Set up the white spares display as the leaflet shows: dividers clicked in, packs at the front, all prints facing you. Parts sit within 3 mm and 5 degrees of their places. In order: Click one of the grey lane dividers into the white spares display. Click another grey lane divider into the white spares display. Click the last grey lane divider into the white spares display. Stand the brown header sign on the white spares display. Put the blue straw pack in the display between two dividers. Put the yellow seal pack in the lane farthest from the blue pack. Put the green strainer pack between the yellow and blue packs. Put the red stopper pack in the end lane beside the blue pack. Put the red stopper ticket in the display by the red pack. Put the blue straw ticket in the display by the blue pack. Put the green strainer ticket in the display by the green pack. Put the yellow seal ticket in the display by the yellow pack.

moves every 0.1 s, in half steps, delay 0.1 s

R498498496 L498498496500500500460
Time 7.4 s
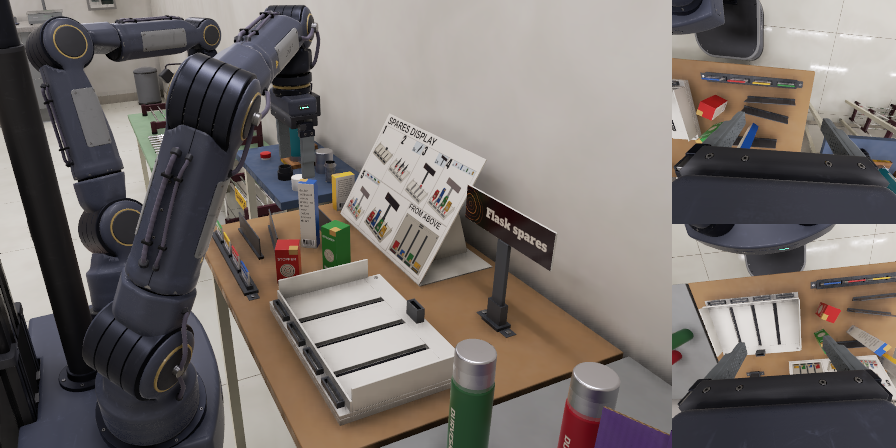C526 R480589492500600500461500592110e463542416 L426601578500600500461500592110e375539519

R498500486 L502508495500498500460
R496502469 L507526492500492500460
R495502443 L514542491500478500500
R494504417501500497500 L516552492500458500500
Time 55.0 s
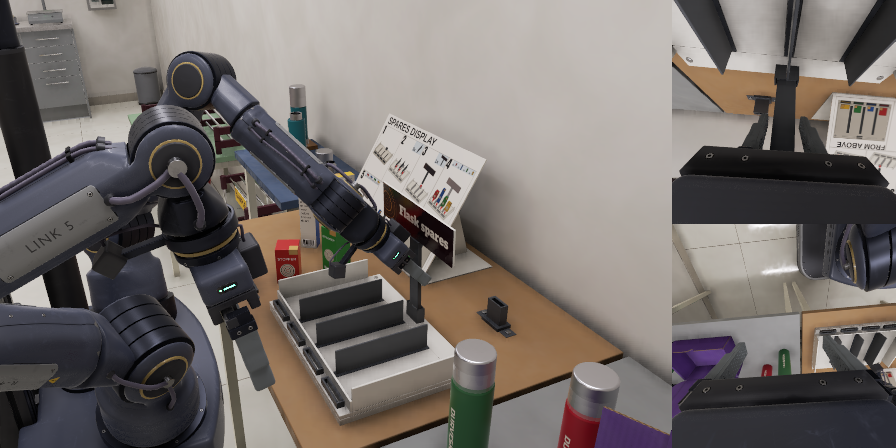C526 R474599374519598508461500592110e395572345 L534640483563573526461500592044e442551497

L443448511499502503500
L443458544497506508500
L444472577494514516500
L445484594493522523500
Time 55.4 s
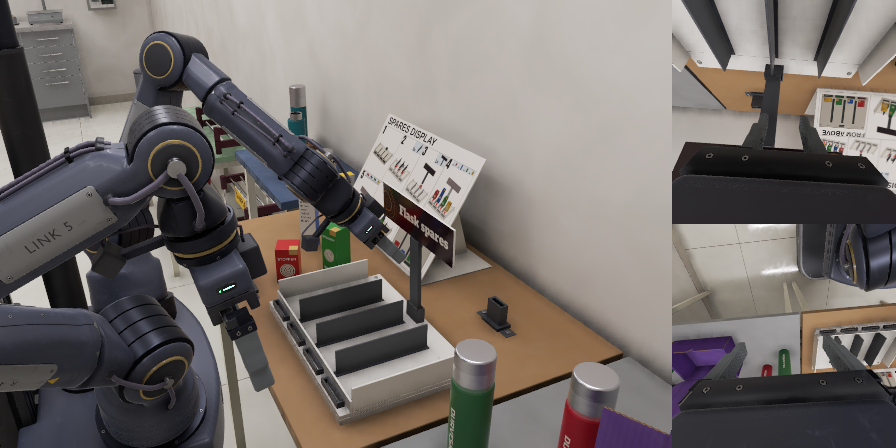C526 R474599374519598508461500592110e395572345 L522629487561576523464500593044e430544504

L445488605491526528500
L445490608492528530500
L445490605495528531500
L445490603495528531500
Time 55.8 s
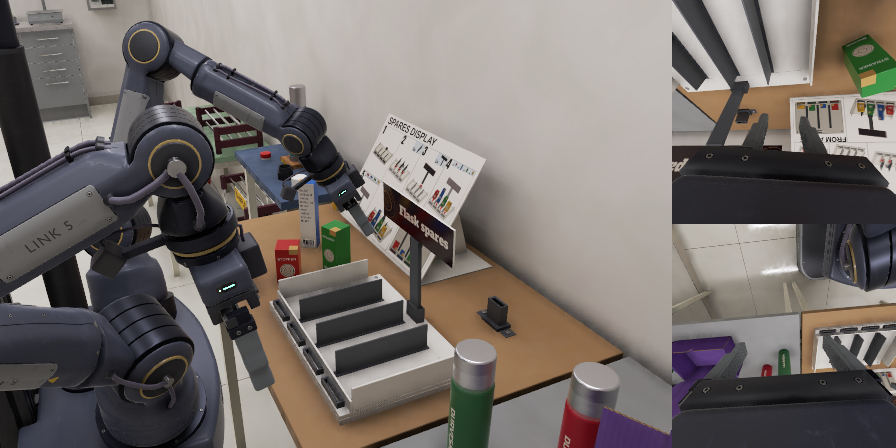C526 R474598374519598508461500592110e395572345 L510627510547588508483500599044e416543524

L445488603497530532500
L444488606500530533500
L444488606502528532500
L443488609504528531500
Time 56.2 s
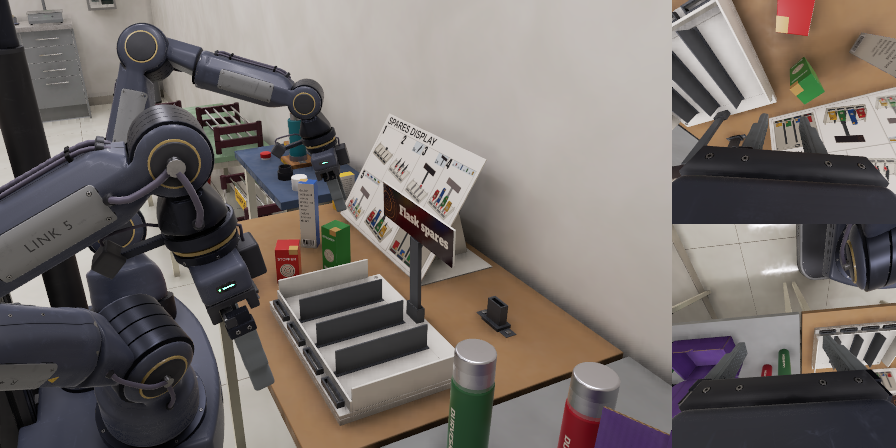C526 R473598374519598508461500592110e395572345 L498624533525597499504500600044e409545533

L443490609506528531500
L444490610505526529500e506518528
L447490604505518520500e501516526
L454494595505510511500
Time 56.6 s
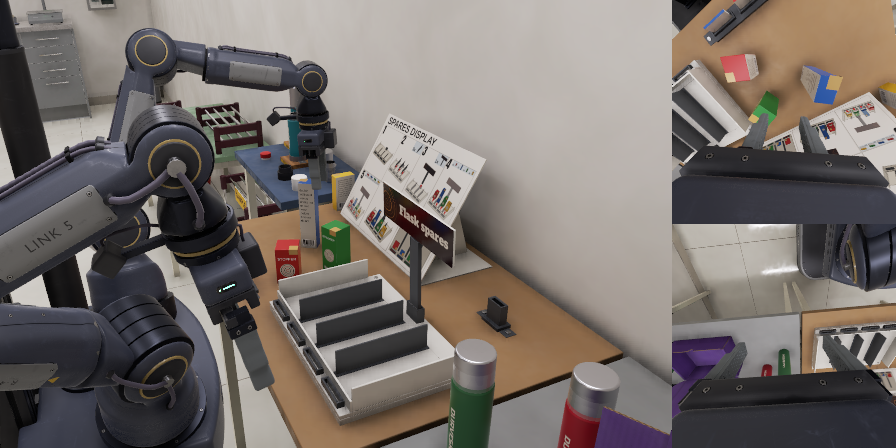C526 R474598374519598508461500592110e395572345 L486622556504600498523501597044e409548539

L465498572503504505500
L478506543
L489508523
L497508508
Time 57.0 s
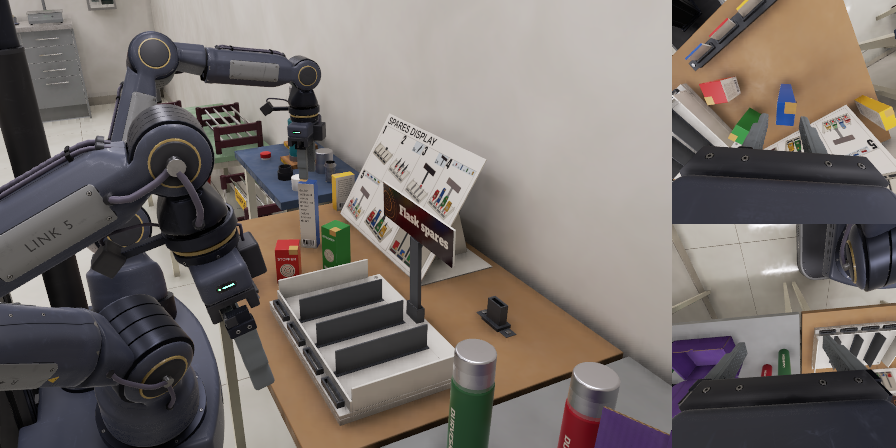C526 R473598374519598508461500592110e395572345 L480622570500600499526501596044e408550542

L500504500
L499502498
hold
hold
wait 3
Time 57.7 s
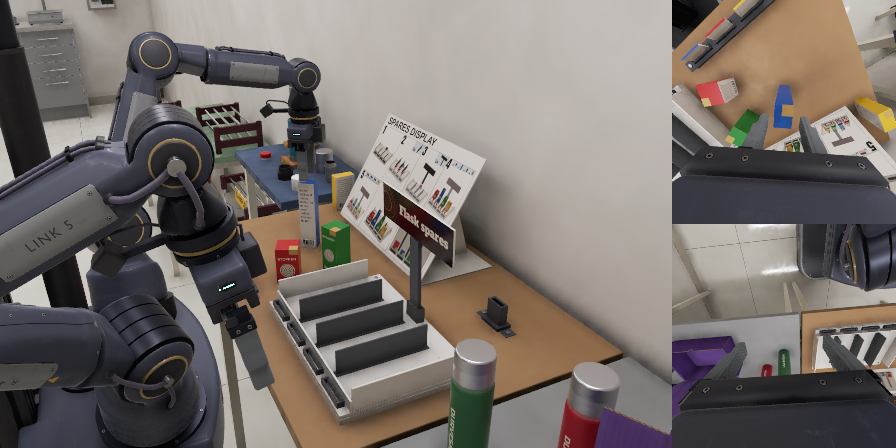C526 R473598374519598508461500592110e395572345 L480623570500600500526500596044e408550543

L499500498
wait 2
L498510496
L498522496
L497530499
L498530501
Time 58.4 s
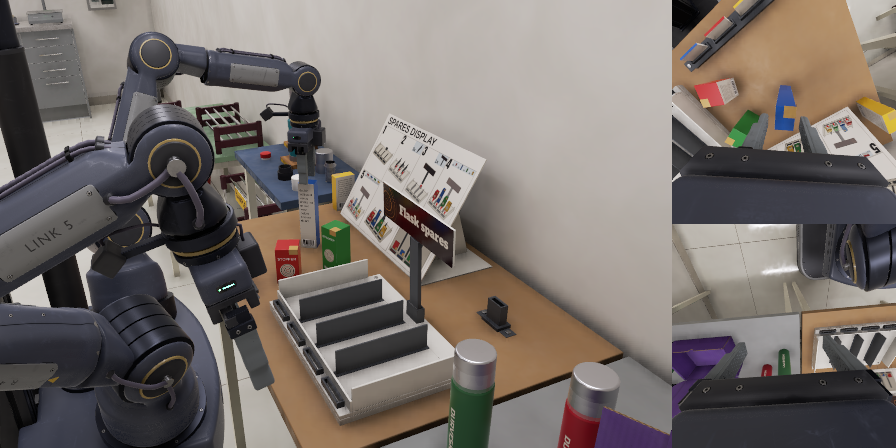C526 R473598374519598508461500592110e395572345 L480626570500600500526500596044e409550543

L497526499
L499520498
L500512500
L498506501
